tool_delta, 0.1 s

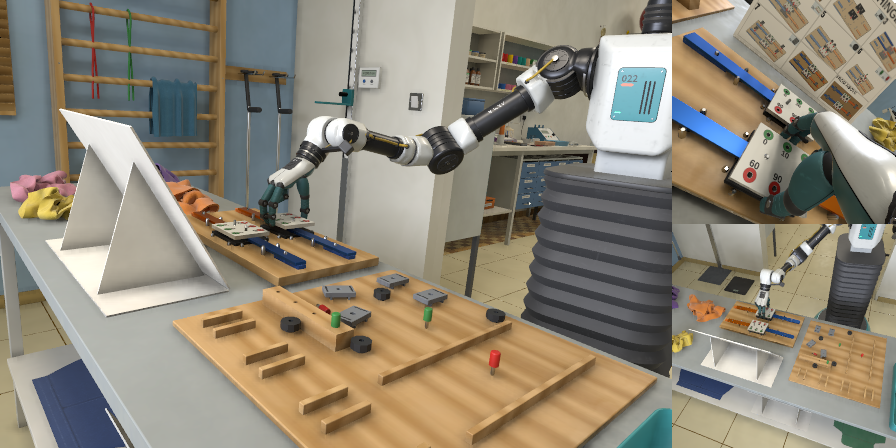R -93 262 1083, -1 100 -3, -78 -3 -63, 75, tips 14 1 125, 24 91 126, 6 91 125, -10 43 56, -22 42 51. Base. Camera 315, 2 24 97, 100 -7 0

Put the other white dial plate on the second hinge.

R500499505500500500485t501518501i501492500m501490499r500500500l500500500 B500500500
